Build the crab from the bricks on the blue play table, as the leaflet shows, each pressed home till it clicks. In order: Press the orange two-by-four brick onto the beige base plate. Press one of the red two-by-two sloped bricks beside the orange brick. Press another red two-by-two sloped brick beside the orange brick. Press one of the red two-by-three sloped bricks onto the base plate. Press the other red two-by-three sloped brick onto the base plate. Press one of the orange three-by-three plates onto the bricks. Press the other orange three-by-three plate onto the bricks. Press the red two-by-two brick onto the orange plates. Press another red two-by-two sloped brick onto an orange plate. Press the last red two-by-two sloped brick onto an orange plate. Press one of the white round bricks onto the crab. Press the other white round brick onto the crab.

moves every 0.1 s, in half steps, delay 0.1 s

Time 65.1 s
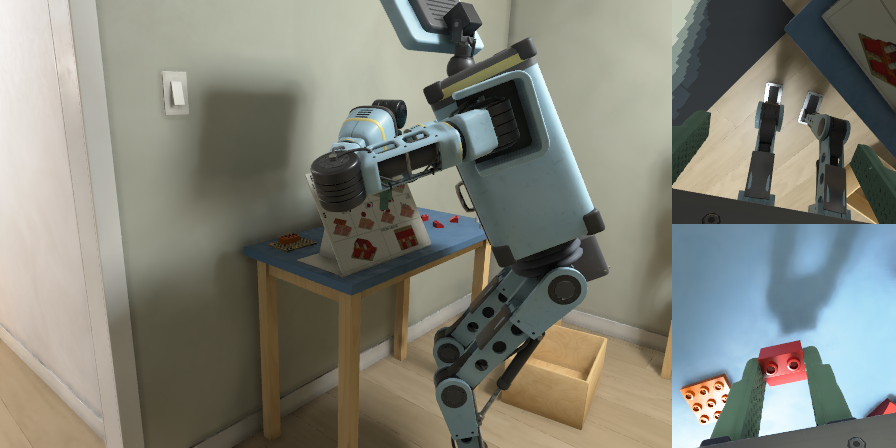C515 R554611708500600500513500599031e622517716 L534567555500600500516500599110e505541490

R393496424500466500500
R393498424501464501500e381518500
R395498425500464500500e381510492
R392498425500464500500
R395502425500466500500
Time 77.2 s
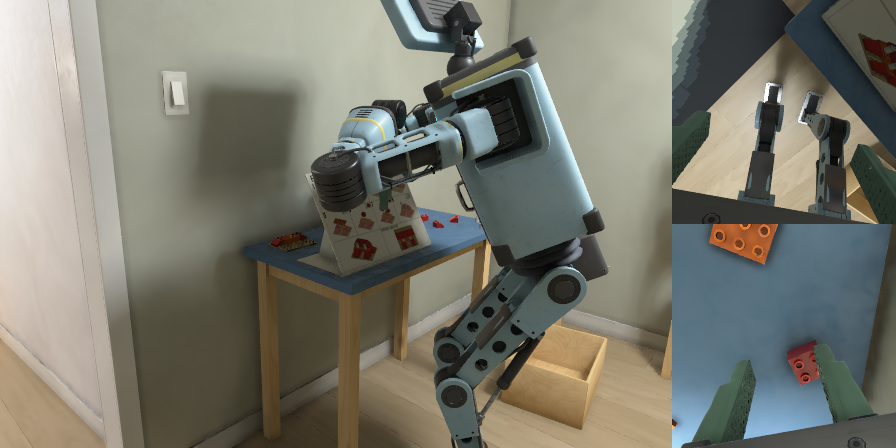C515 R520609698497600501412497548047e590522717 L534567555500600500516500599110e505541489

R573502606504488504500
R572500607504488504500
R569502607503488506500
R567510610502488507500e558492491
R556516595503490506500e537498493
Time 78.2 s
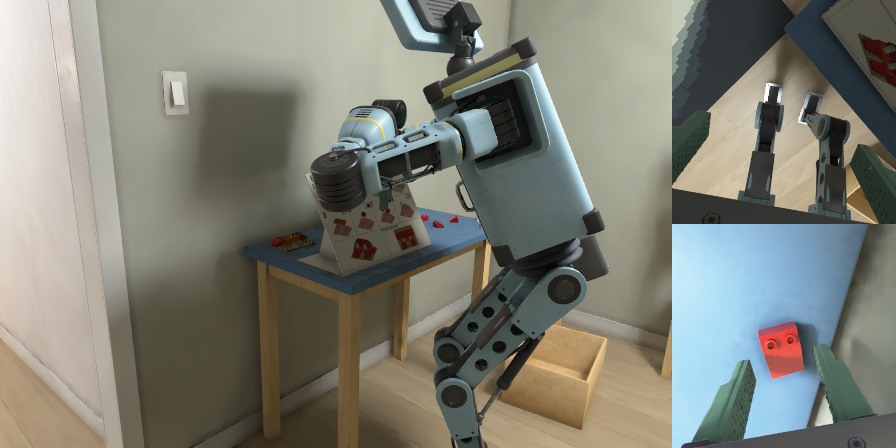C515 R550613743487599505406486531047e618518716 L534567555500600500516500599110e505541490

hold
R499506499
R497516497
R497522497
R499524499
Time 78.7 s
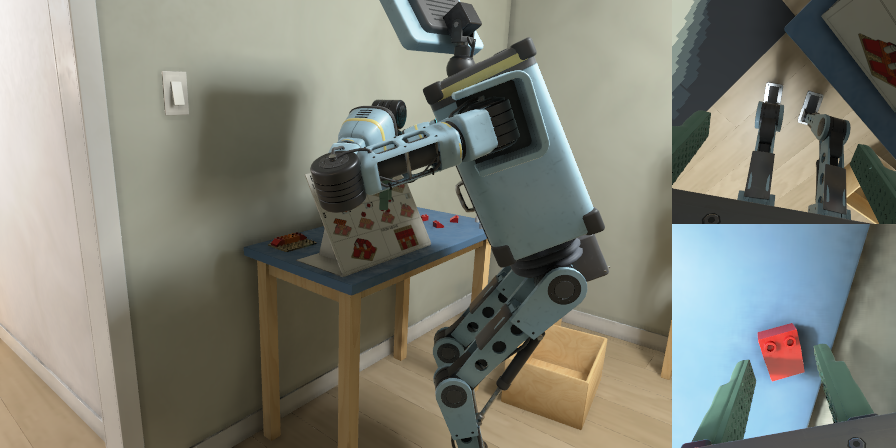C515 R550615743487599505406486531047e618519717 L534567555500600500516500599110e505541490

R500522500
R500514500
R500506500
R500502500
hold
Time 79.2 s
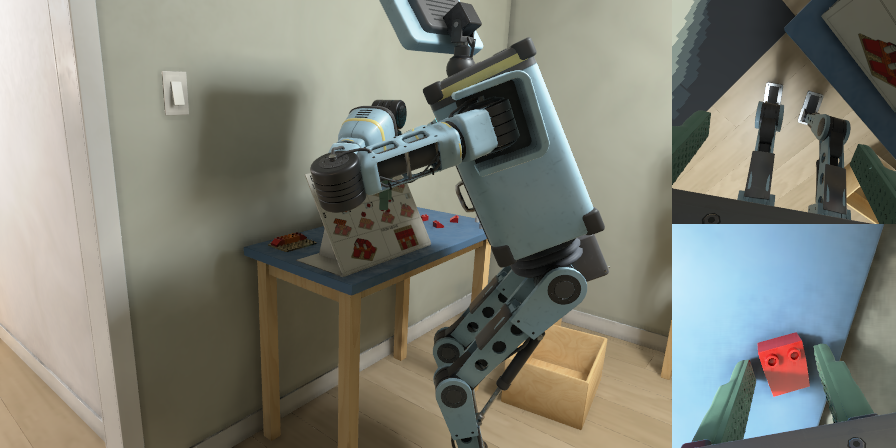C515 R550619743487599505406486531047e615519717 L534567555500600500516500599110e505541490

R500500500500500500460
R500500500500500500460
R500500500500500500461
hold
hold
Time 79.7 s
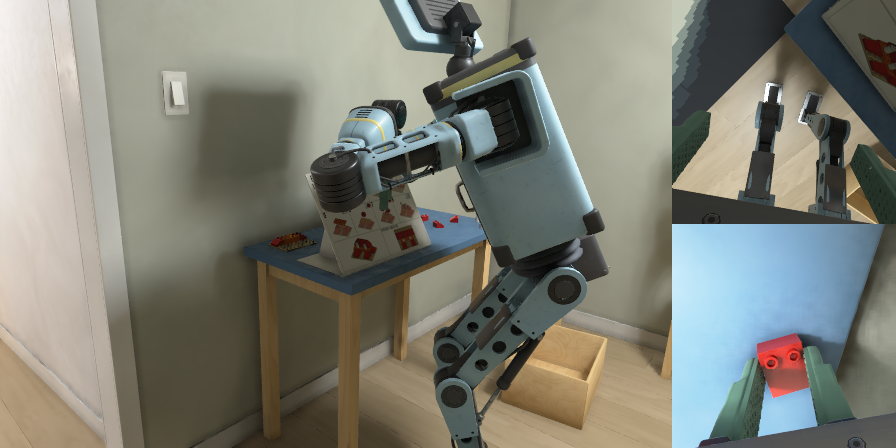C515 R550619743487599505406486531031e615519717 L534567555500600500516500599110e505541490

hold
R487470485500510500500
R474444464500522500500
R455440438500538500500
R438452417497550500500
R430472406497556500500
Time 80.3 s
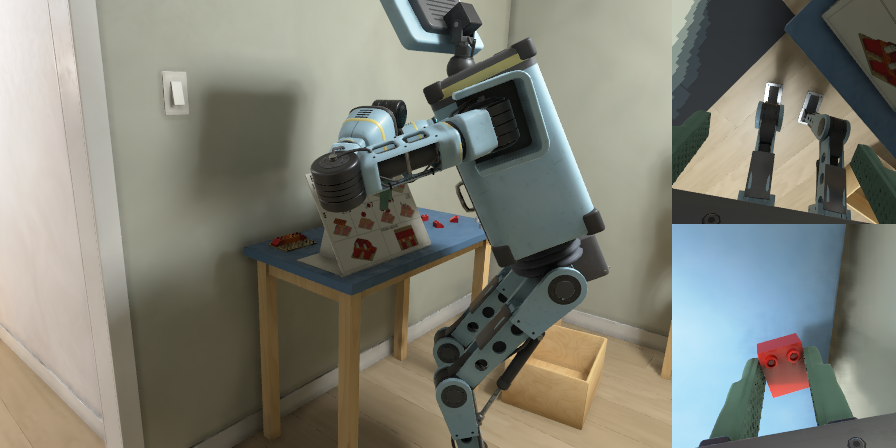C515 R542609733488599507415486550031e617518717 L534567555500600500516500599110e505541490

R428492401499558499500
R425500399500560500500e411510504
R424500397500560500500e398508497
R427500400499560501500e394506490
R429502397497560500500e389514480
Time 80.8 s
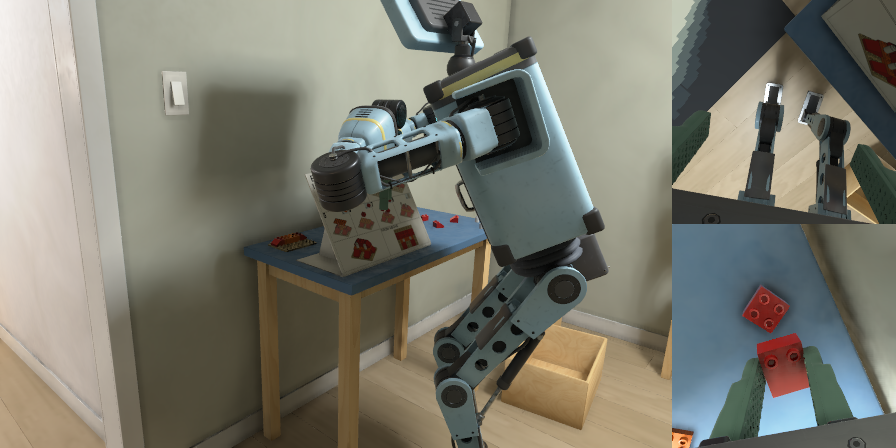C515 R522606705494599513454486587031e596520718 L534567555500600500516500599110e505541490

R427498397497562500500e389516472
R427500397497562500500e387516462
R427502397500560500500e388516452
R427500397500560500500e394518443
R427500397499560501500e401516436
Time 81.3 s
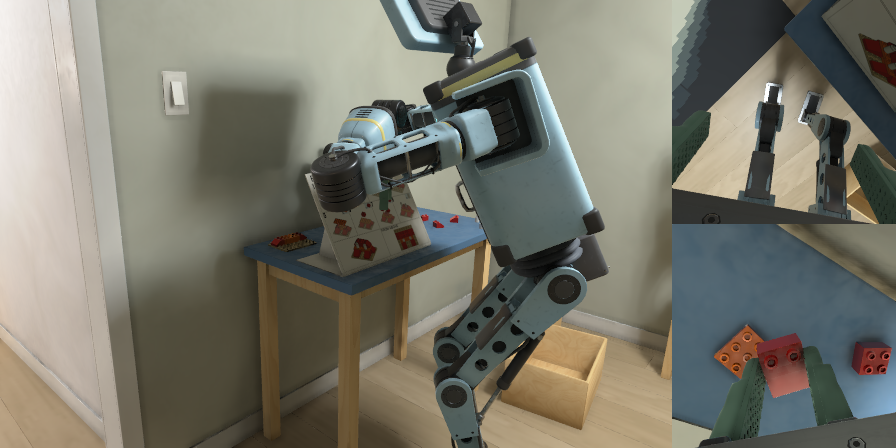C515 R502606677502599514508486599031e566524709 L534567555500600500516500599110e505541490

R428500396499560501500e402516426
R427500397499558501500
R428500399499558501500
R440504415500550500500
R456512436500538500500
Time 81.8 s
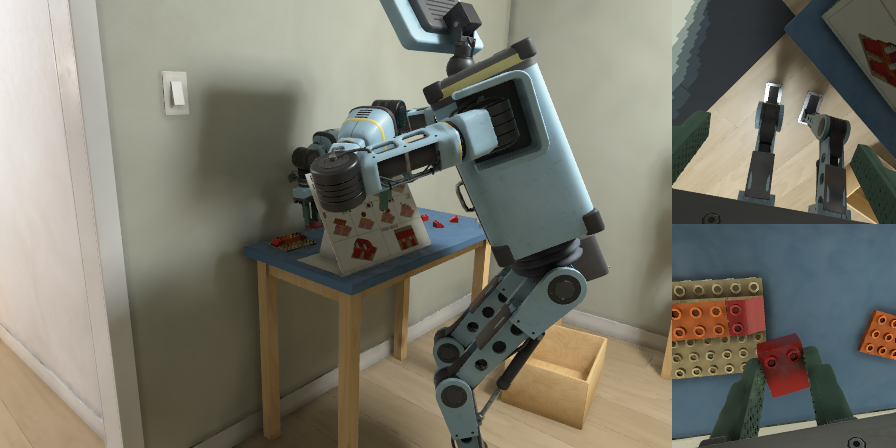C515 R482607649509599510559487579031e540529688 L534567555500600500516500599110e505541490

R475520465499522501500
R491522489499508501500
R499516501
hold
hold
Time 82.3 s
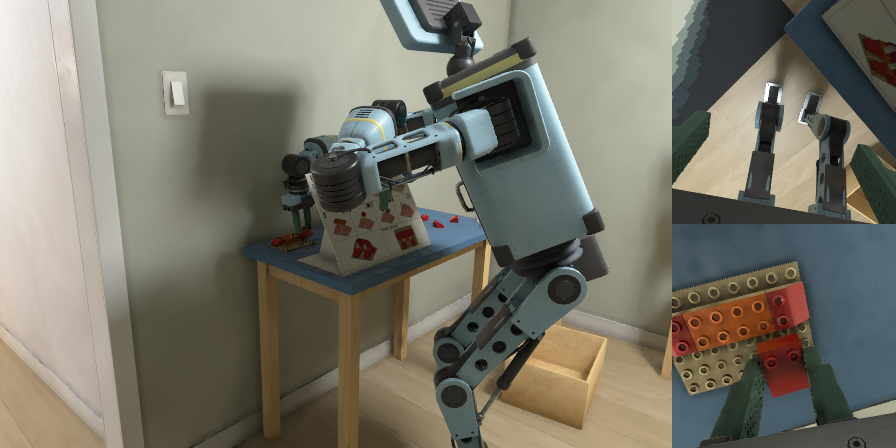C515 R477611643510599509570487570031e534534678 L534567555500600500516500599110e505541490

R501508501500500500500
R500516503
R500520503e496504493
R499520501
R497514500500500500500
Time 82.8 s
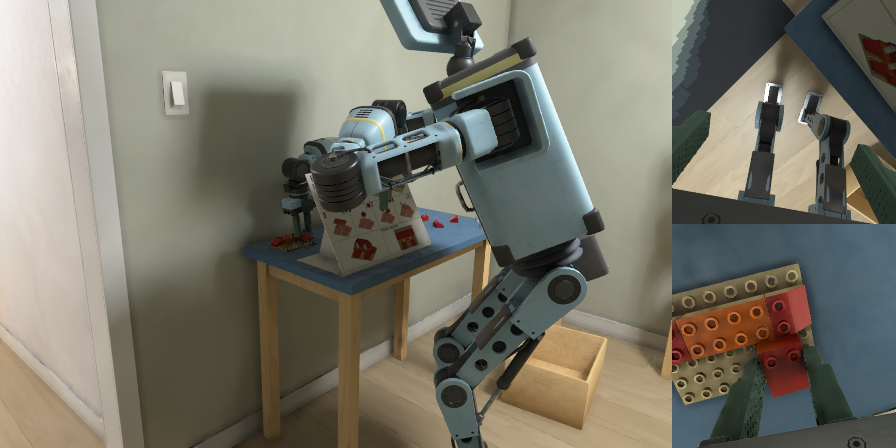C515 R477614643510599509570487570031e534535677 L534567555500600500516500599110e505541490

R499512501
R499512501
R499512501
R499516501
R501524501
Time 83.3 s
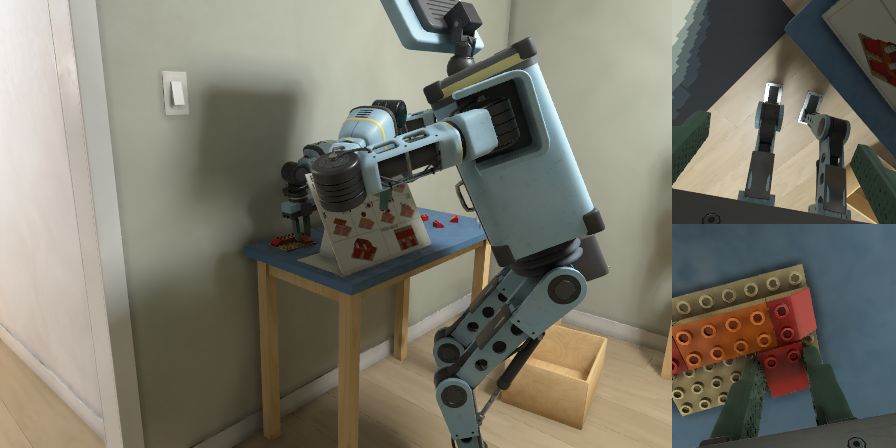C515 R477617643510599509570487570031e534536676 L534567555500600500516500599110e505541490

R501526501
hold
hold
R501512501
R500504500
R500502500
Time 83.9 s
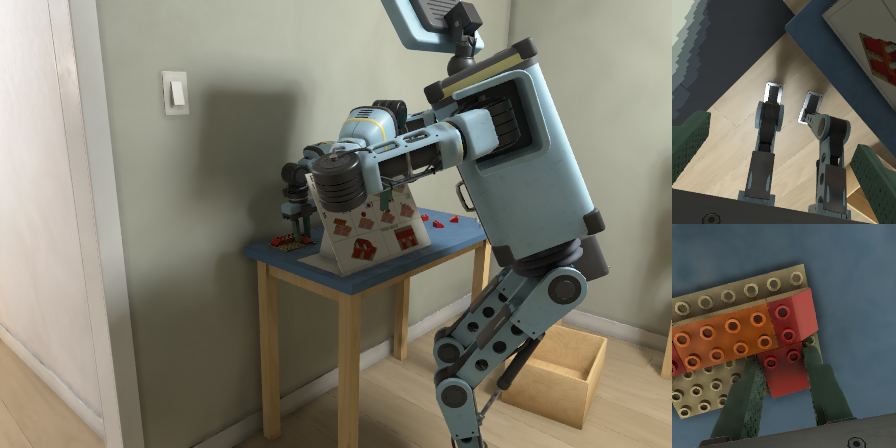C515 R477618643510599509570487570031e534537676 L534567555500600500516500599110e505541490

R500500500500500500510
R500500500500500500507
hold
hold
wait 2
R501476501
